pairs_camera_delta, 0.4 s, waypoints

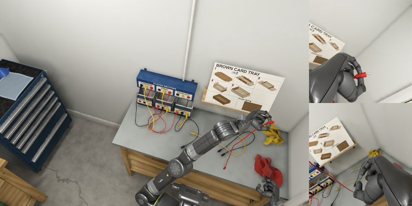R 560 423 1212, -53 -34 78, 81 -47 34, 9, tips 17 29 106, 18 64 108, 6 43 74, -10 40 66, -22 39 59. L 511 90 993, 94 32 -6, -30 77 -56, 0, tips 16 -35 106, 20 -56 108, 7 -45 63, -10 -43 55, -22 -42 51. Base. Camera 1602, -1 -59 -81

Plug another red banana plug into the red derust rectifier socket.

R: position x=-1 y=+0 z=+0 rotation rx=+0.2 ry=+0.4 rz=-0.3 thumb thumb_x=+0 thumb_y=+0 thumb_z=+0 index index_x=+0 index_y=+0 index_z=+0 middle middle_x=+0 middle_y=+0 middle_z=+0 ring ring_x=+0 ring_y=+0 ring_z=+0 little little_x=+0 little_y=+0 little_z=+0 | L: position x=-2 y=-3 z=+0 rotation rx=-0.1 ry=+0.0 rz=-0.3 thumb thumb_x=+2 thumb_y=-8 thumb_z=-4 index index_x=+0 index_y=+8 index_z=-4 middle middle_x=+0 middle_y=-1 middle_z=-1 ring ring_x=+0 ring_y=+0 ring_z=+0 little little_x=+1 little_y=+0 little_z=-1 | base forward=+0 left=+0 turn_left=+0.0
